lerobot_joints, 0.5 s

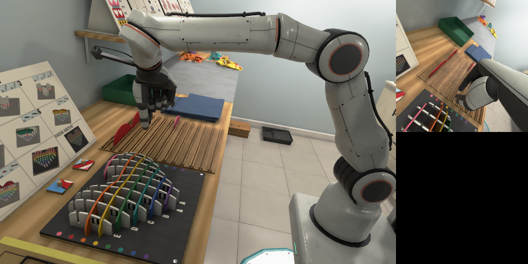R joints -12 27 70 -66 104 62, 694 12 966, -2 6 -100, 17 -98 -6, 2, tips 21 50 176, 22 84 178, 9 62 106, -14 57 93, -30 55 85. Torso joints 354. Base. Camera 407 641 1302, 17 -87 -46, -96 -25 12
{"j1.pos": -11.7, "j2.pos": 26.6, "j3.pos": 69.9, "j4.pos": -66.0, "j5.pos": 103.7, "j6.pos": 62.5, "grip.pos": 1, "thumb_x.pos": 21.3, "thumb_y.pos": 50.0, "thumb_z.pos": 176.0, "index_x.pos": 22.3, "index_y.pos": 83.6, "index_z.pos": 177.9, "middle_x.pos": 9.0, "middle_y.pos": 62.3, "middle_z.pos": 105.6, "ring_x.pos": -13.9, "ring_y.pos": 57.1, "ring_z.pos": 93.4, "little_x.pos": -30.0, "little_y.pos": 55.5, "little_z.pos": 85.0, "t1.pos": 354.1, "forward.pos": 0.0, "left.pos": 0.0, "turn_left.pos": 0.0}

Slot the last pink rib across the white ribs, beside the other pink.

{"j1.pos": -8.3, "j2.pos": 30.6, "j3.pos": 63.5, "j4.pos": -69.9, "j5.pos": 118.9, "j6.pos": 66.4, "grip.pos": 2, "thumb_x.pos": 21.5, "thumb_y.pos": 50.6, "thumb_z.pos": 176.1, "index_x.pos": 21.9, "index_y.pos": 83.7, "index_z.pos": 177.8, "middle_x.pos": 8.9, "middle_y.pos": 62.4, "middle_z.pos": 105.4, "ring_x.pos": -14.0, "ring_y.pos": 57.3, "ring_z.pos": 93.3, "little_x.pos": -29.9, "little_y.pos": 55.7, "little_z.pos": 84.5, "t1.pos": 354.1, "forward.pos": 0.0, "left.pos": 0.1, "turn_left.pos": 0.0}
